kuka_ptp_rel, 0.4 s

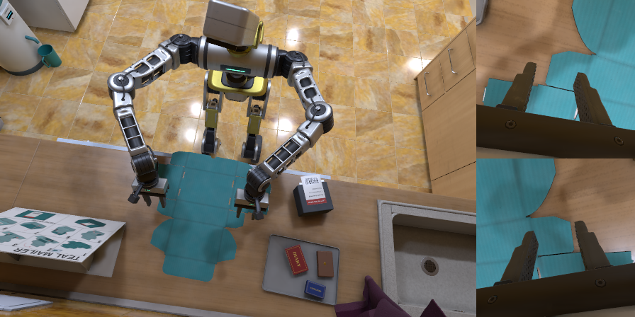R joints 104 33 -106 67 -84 65 34, 636 -210 79, 38 9 -92, 2 -100 -9, 45. L joints 109 20 -115 66 -79 62 46, 630 119 78, 38 -8 -92, 1 -100 9, 45. Torso joints 372. Base. Camera 836 63 1120, -37 0 -93, -14 99 5

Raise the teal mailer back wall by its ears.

R: PTP_REL {A1 -4.46, A2 -3.29, A3 -0.44, A4 -6.17, A5 2.49, A6 2.81, A7 -1.45}
L: PTP_REL {A1 -7.51, A2 -6.41, A3 2.20, A4 -14.11, A5 4.93, A6 4.36, A7 -10.92}
